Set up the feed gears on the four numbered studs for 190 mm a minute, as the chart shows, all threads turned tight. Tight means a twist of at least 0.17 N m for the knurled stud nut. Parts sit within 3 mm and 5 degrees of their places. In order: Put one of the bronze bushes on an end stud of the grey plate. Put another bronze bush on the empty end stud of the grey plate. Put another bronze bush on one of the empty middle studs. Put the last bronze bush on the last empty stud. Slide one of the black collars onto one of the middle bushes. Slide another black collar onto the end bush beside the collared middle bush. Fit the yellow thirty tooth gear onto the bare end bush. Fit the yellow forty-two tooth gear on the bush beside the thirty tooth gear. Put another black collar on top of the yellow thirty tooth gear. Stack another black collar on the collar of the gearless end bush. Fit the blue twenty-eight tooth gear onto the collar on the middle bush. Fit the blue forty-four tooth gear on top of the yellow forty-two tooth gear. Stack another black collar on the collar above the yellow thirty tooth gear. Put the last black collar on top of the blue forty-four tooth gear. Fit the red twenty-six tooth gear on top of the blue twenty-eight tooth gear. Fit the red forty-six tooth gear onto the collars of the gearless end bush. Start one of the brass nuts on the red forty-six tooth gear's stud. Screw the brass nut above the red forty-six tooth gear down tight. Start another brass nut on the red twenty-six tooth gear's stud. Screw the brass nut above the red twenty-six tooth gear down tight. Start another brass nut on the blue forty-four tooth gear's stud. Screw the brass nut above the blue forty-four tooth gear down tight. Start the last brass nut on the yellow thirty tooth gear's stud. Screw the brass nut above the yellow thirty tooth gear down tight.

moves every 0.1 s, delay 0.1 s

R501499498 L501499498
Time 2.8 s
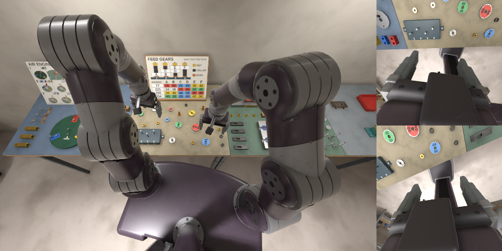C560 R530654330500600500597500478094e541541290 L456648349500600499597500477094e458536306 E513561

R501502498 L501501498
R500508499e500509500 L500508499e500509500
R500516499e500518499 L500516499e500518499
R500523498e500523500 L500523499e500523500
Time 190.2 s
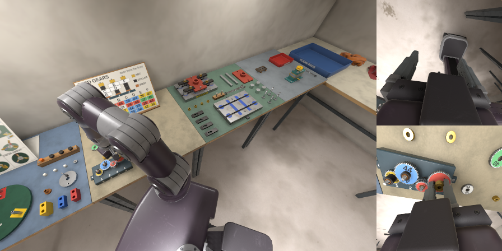C554 R408686333500600500560500580022e435568315 L380649196501600500531500595094e423537195 E428554

R500499499500561500500
R500499499500560500500
R500499499500560500500
R500499499500561500500
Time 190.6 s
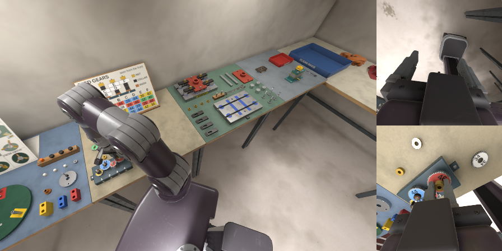C554 R408687333500600500600499494022e435568315 L380649196501600500531500595094e423537195 E428554

R500499499500561500500
R500499499500561500500
R500499499500561500500
R500499499500561500500
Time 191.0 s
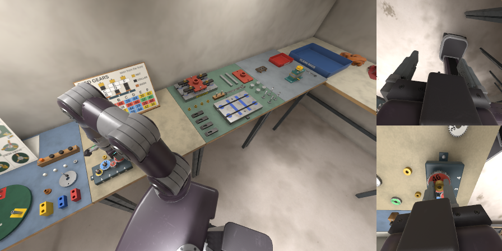C554 R408687333500600500567500426022e435568315 L380649196501600500531500595094e423537195 E428554

R500499499501561500500
R500499499501556500500
R500499499500536500500
R500499499500514501500
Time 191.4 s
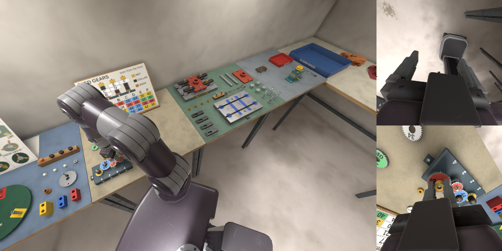C554 R408687333501600500481500402022e435568315 L380649196501600500531500595094e423537195 E428554

hold
hold
R500498499500475500510
R500498499500451500506
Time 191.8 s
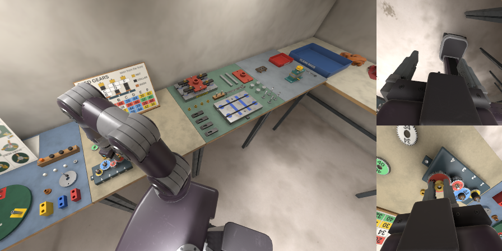C554 R408687333500600500478500402024e435568315 L380649196501600500531500595094e423537195 E428554

R501499500500440500500
R501499500500439500500
R501499500500439500500
R501499500500439500500
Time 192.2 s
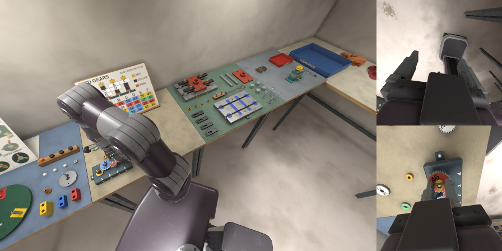C554 R408686333500600500559500420028e435568315 L380649196501600500531500595094e423537195 E428554

R501499500500439500500
R501499499500440500500
R501499499500440500500
R501500500500439500500
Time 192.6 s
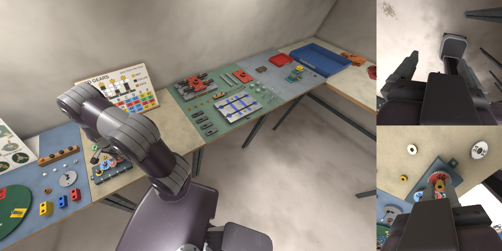C554 R408686333500600501600500494028e435568315 L380649196501600500531500595094e423537195 E428554

R501500500500439500500
R501499500500439500500
R501499500500439499500
R501499500500440499500
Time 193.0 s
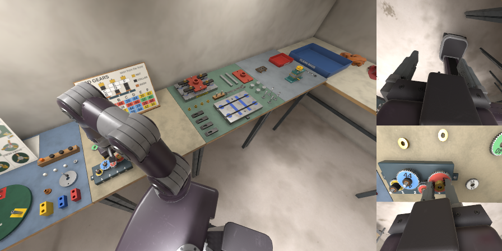C554 R408686333500600500575500566028e435568315 L380649196501600500531500595094e423537195 E428554

R501499499500440500500
R501499499500439500500
R501499500500439500500
R501499500500439500500
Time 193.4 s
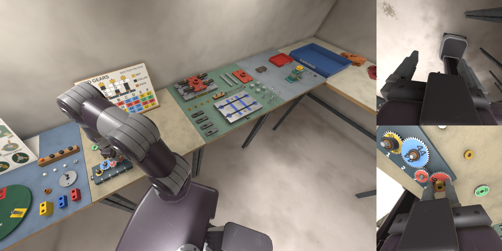C554 R408686333500600500486500599028e435568315 L380649196501600500531500595094e423537195 E428554

R501499500500440500500
R501500499500440500500
R501500499500439500500
R501499500500439500500
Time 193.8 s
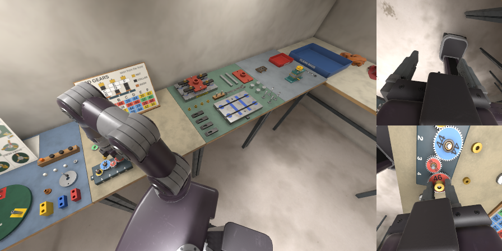C554 R408686333500600500415500553028e435568315 L380649196501600500531500595094e423537195 E428554

R501499500500439500500
R501499500500440500500
R501499499500440500500
R501499500500447501472
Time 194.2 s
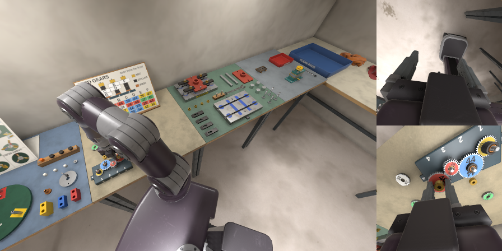C554 R408686333501600500405501468028e435568315 L380649196501600500531500595094e423537195 E428554

R501499500500488501500
R501499500500533500500
R500499499500556500500
R500499499500561500500
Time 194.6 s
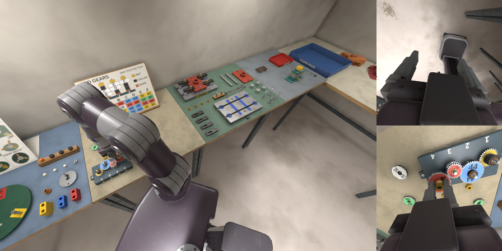C554 R408686333500600500409500459022e435568315 L380649196501600500531500595094e423537195 E428554

R500499499500561500500
R500499500500561500500
R500499500500561500500
R500499500500561500500
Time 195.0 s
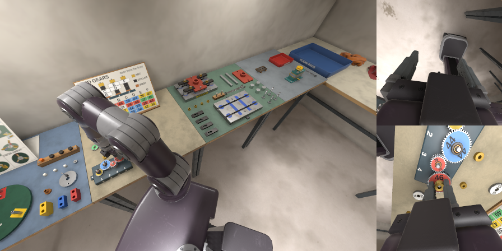C554 R408686333500600500416500554022e435568315 L380649196501600500531500595094e423537195 E428554

R500499499500560500500
R500499499500560500500
R500499499500561500500
R500499499500561500500
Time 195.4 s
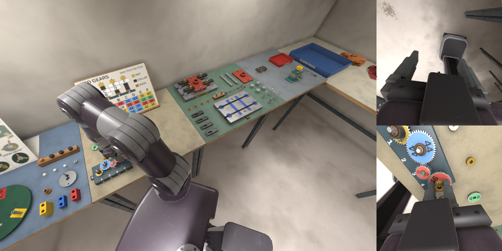C554 R408686333500600500488500599022e435568315 L380649196501600500531500595094e423537195 E428554

R500499499500561500500
R500499499500561500500
R500499499500560500500
R500499499500560500500
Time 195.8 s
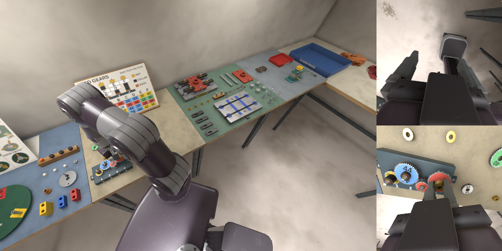C554 R408687333501600500569500572022e435568315 L380649196501600500531500595094e423537195 E428554

R500499499500561500500
R500499499501561500500
R500499499501561500500
R500499499500561501500
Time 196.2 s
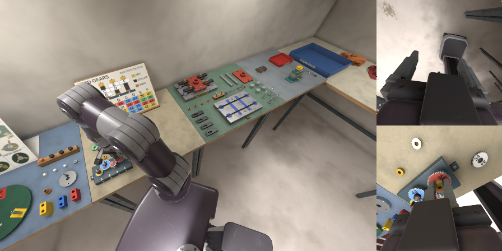C554 R408687333501600500600499493022e435568315 L380649196501600500531500595094e423537195 E428554

R500499499500561501500
R500499499500560501500
R500499499500560500500
R500499499500561500500
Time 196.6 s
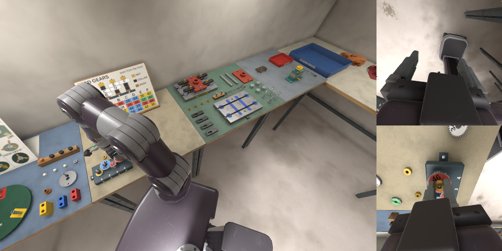C554 R408687333500600500559500419022e435568315 L380649196501600500531500595094e423537195 E428554

R500499499500561500500
R500499499500557501500
R500499499501536500500
R500499499500514500500
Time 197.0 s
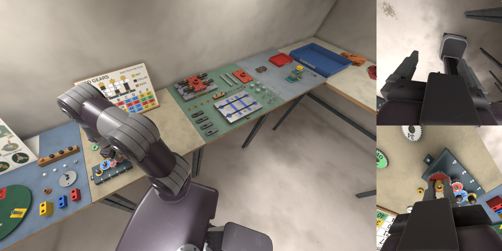C554 R408687333500600500480500402022e435568315 L380649196501600500531500595094e423537195 E428554

hold
hold
R500499499500475501510
R500499499500450501506
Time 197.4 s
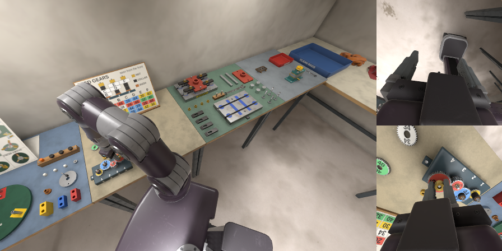C554 R408687333501600500478500403022e435568315 L380649196501600500531500595094e423537195 E428554

R501499499500439500500
R501499500500439500500
R501499500500440500500
R501499500500439500500
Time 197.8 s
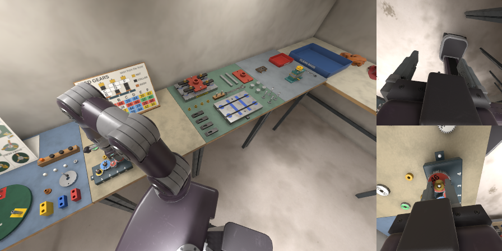C554 R408687333500600500559500420028e435568315 L380649196501600500531500595094e423537195 E428554

R501500500500439500500
R501500500500439500500
R501499500500440500500
R501499499500440500500
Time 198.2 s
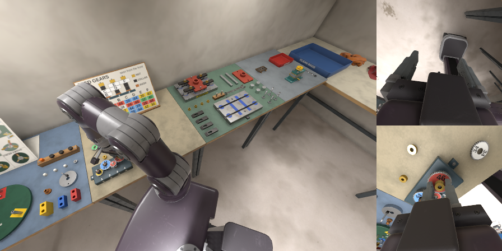C554 R408687333500600500600500495028e435568315 L380649196501600500531500595094e423537195 E428554

R501499499500439500500
R501499499500439500500
R501499500500439500500
R501499500500439500500
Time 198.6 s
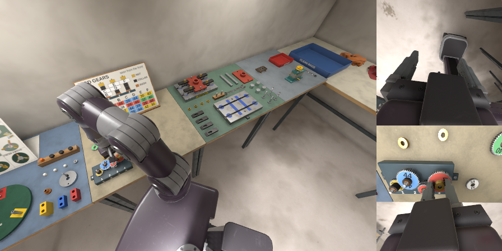C554 R408687333500600500568500573028e435568315 L380649196501600500531500595094e423537195 E428554

R501499500500440499500
R501499500500440500500
R501500500500439500500
R501500500500439500500
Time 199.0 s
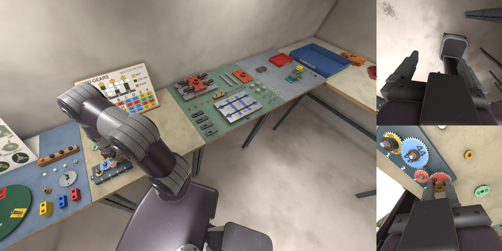C554 R408687333500600500487500599028e435568315 L380649196501600500531500595094e423537195 E428554

R501499499500439500500
R501499499500439500500
R501499500500439500500
R501499500500440500500
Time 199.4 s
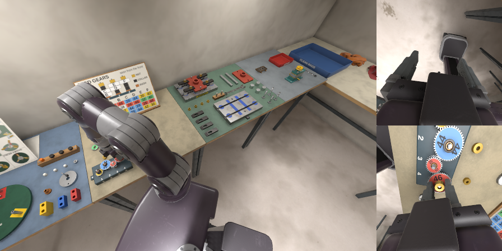C554 R408687333501600500415501552028e435568315 L380649196501600500531500595094e423537195 E428554

R501499500500440501500
R501499499500439501500
R501499500500439500500
R501499500500448500472
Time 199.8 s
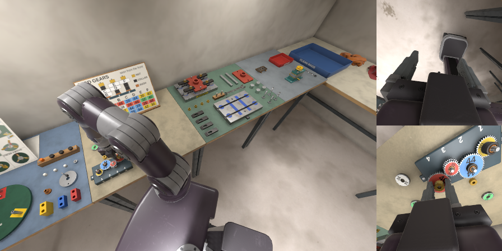C554 R408687333500600500405500468028e435568315 L380649196501600500531500595094e423537195 E428554

R500499500500489500500
R500499499500533501500
R500499499501556501500
R500499499500561500500
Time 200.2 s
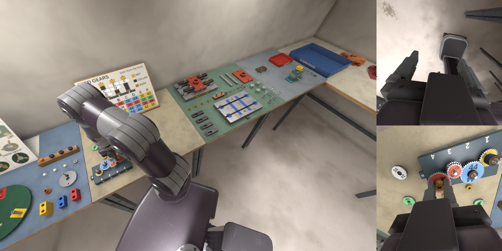C554 R408687333500600500405500469022e435568315 L380649196501600500531500595094e423537195 E428554

R500499499500561500500
R500499499500561500500
R500499499500561500500
R500499499500561500500
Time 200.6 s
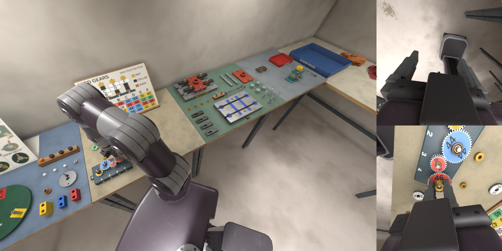C554 R408687333500600500416500554022e435568315 L380649196501600500531500595094e423537195 E428554

R500499499500561500500
R500499499500561500500
R500499499500561501500
R500499499500561501500
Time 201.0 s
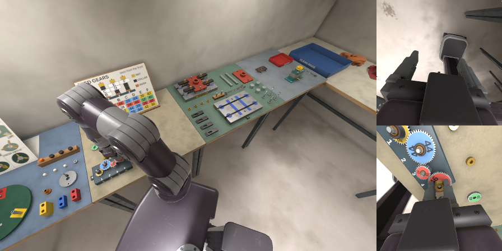C554 R408687333501600500477500597022e435568315 L380649196501600500531500595094e423537195 E428554

R500499499500561500500
R500499499500561500500
R500499499500561500500
R500499499500561501500
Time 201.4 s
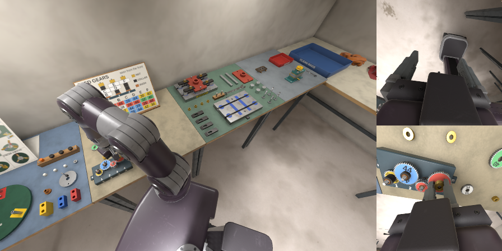C554 R408687333501600500568500573022e435568315 L380649196501600500531500595094e423537195 E428554

R500499499500562501500
R500499499500562500500
R500499499500561500500
R500499499500561500500
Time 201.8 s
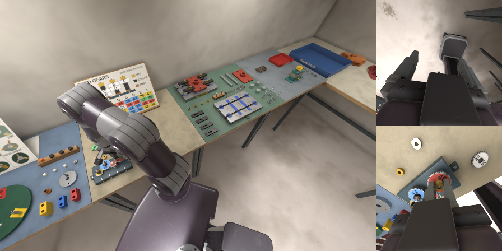C554 R408687333501600500600499493022e435568315 L380649196501600500531500595094e423537195 E428554

R500500499500561500500
R500500499500561500500
R500500499500561500500
R500500499500561500500
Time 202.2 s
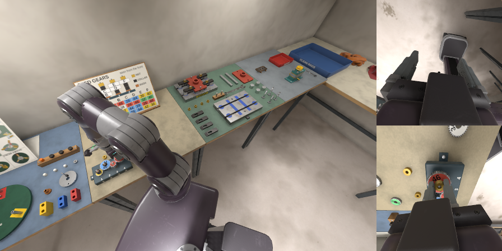C554 R408687333501600500558500419022e435568315 L379649196501600500531500595094e423537195 E428554

R500500499500561500500
R500500499501557500500
R500499499501536500500
R500499499500514501500
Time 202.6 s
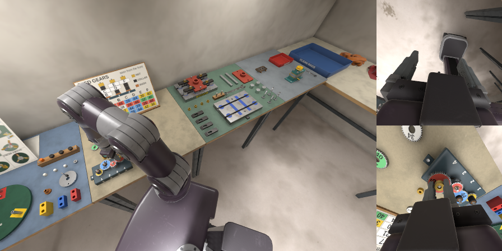C554 R408687333501600500480500402022e435568315 L379649196501600500531500595094e423537195 E428554

hold
hold
R500499499500476500510
R500499499500451500506
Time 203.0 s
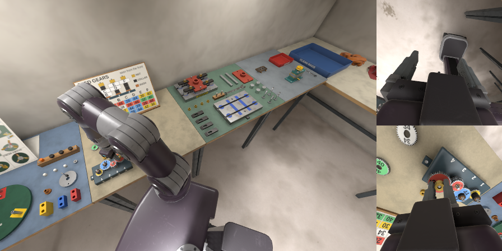C554 R408687333500600500478500402024e435568315 L380649196501600500531500595094e423537195 E428554

R501500499500440500500
R501500500500439500500
R501499500500439500500
R501499500500439500500
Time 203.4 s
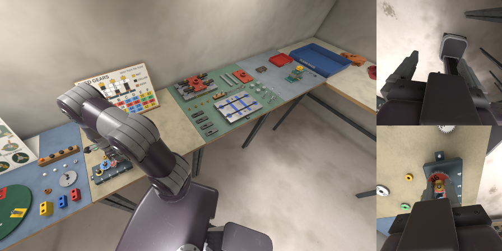C554 R408687333500600501559500420028e435568315 L380649196501600500531500595094e423537195 E428554

R501499500500439500500
R501499500499439500500
R501499500499440500500
R501499500500440500500
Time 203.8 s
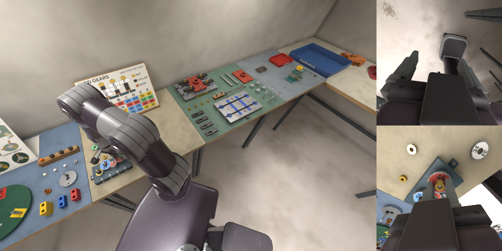C554 R408687333500600500600500495028e435568315 L380649196501600500531500595094e423537195 E428554

R501499499500439500500
R501499499500439500500
R501500500500439500500
R501500500500440500500
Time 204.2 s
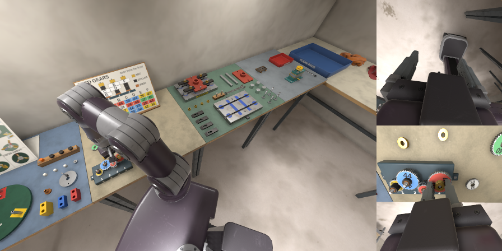C554 R408687333500600500568500574028e435568315 L380649196501600500531500595094e423537195 E428554

R501499500500440500500
R501499499500439500500
R501499499500439500500
R501499500500439500500
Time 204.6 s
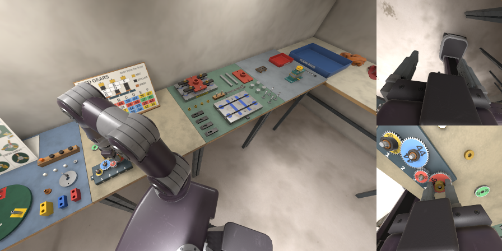C554 R408687333500600500486500599028e435568315 L380649196501600500531500595094e423537195 E428554

R501499500500440500500
R501499500500440500500
R501499500500439500500
R501499500500439501500
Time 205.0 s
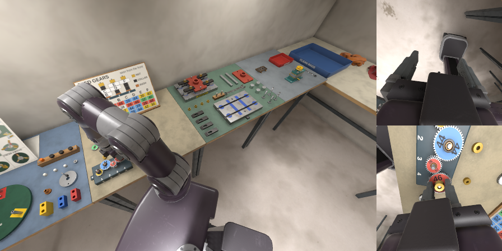C554 R408687333501600500415501553028e435568315 L380649196501600500531500595094e423537195 E428554

R501499499500439501500
R501499499500447500472
R500499500500488500500
R500500500500533500500
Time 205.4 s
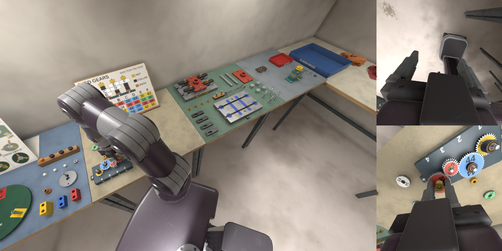C554 R408687332500600500402500482026e435568315 L380649196501600500531500595094e423537195 E428554

R500500500501557500500
R500499500501561500500
R500499500500561500500
R501498500500561501500
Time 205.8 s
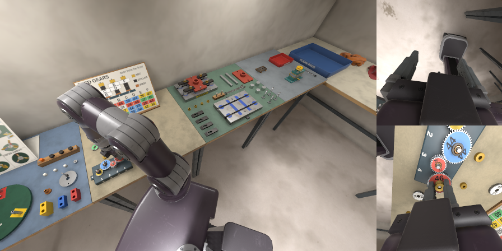C554 R408687333501600500415500553022e435568315 L380649196501600500531500595094e423537195 E428554

R501497500500561501500
R501496500500561500500
R501496500500561500500
R501496499500561500500
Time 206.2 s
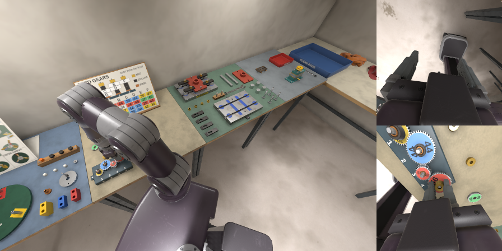C554 R408687332500600500477500597022e435568315 L380649196501600500531500595094e424537194 E428554

R501496499500561500500
R501496499500560500500
R501496499500560500500
R501496499500561500500
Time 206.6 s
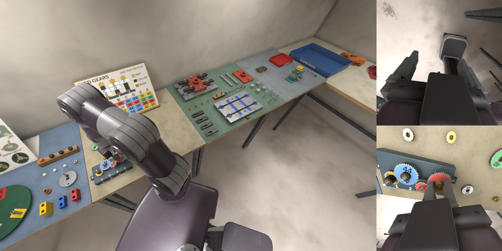C554 R408687332500600500568500573022e435568315 L380649196501600500531500595094e424537194 E428554

R501496499500561500500
R501496499500561500500
R500497499500561501500
R500498499500561501500
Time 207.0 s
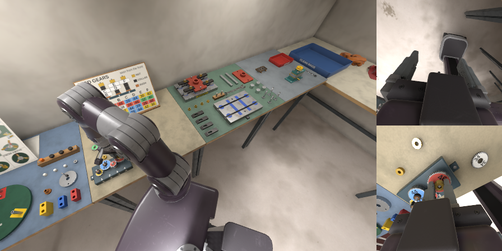C554 R408686333501600500600499494022e435568315 L380649196501600500531500595094e423537195 E428554

R500498499500562500500
R500499499500562500500
R500499500501561500500
R501499500501561500500
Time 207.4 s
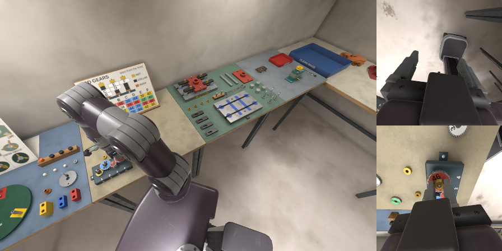C554 R407686333500600500559500419022e435568315 L380649196501600500531500595094e423537195 E428554

R501499500500561500500
R502499500500557500500
R502499499500537500500
R501499499500515500500
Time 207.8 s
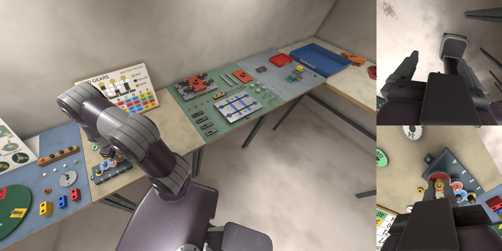C554 R408686333500600500481500402022e435568315 L380649196501600500531500595094e423537195 E428554

hold
hold
R501499499500500500510
R501499499500500500507
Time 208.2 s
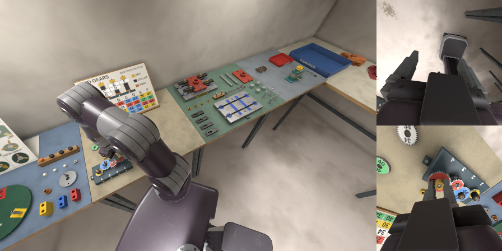C554 R408686333501600500475500403024e435568315 L380649196501600500531500595094e423537195 E428554

hold
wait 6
R502499500
hold
hold
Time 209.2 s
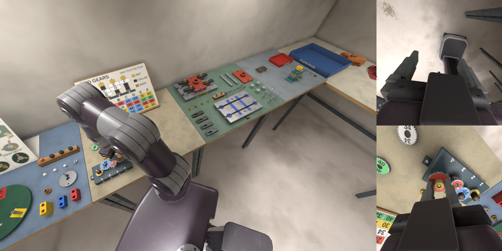C554 R408686333501600500475500403029e435568315 L380649196501600500531500595094e423537195 E428554

hold
R506495500
R514491500500497501500
R524491500500483501500
R532494501500467500503
